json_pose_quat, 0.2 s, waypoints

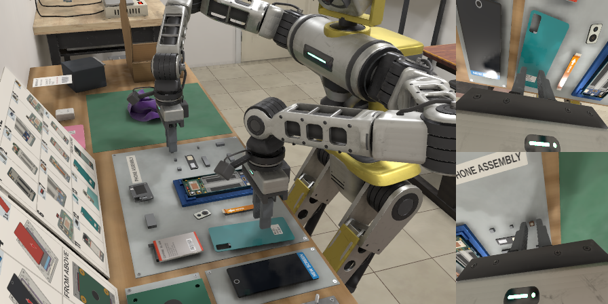R 422 -154 23, 0 0 -100, -8 -100 0, 19. L 359 233 49, 0 0 -100, -9 -100 0, 23. Base. Camera 694 853 596, -34 -80 -50, -92 39 0
{"right": {"position": [0.422, -0.154, 0.023], "rotation": [0.000, 0.999, -0.041, 0.000], "gripper": 0.019}, "left": {"position": [0.359, 0.233, 0.049], "rotation": [0.001, 0.999, -0.045, -0.001], "gripper": 0.023}, "base": [0.000, 0.000, 0.000]}

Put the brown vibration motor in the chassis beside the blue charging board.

{"right": {"position": [0.422, -0.154, 0.019], "rotation": [0.000, 0.999, -0.045, 0.000]}, "left": {"position": [0.360, 0.233, 0.049], "rotation": [0.002, 0.999, -0.045, -0.001]}}
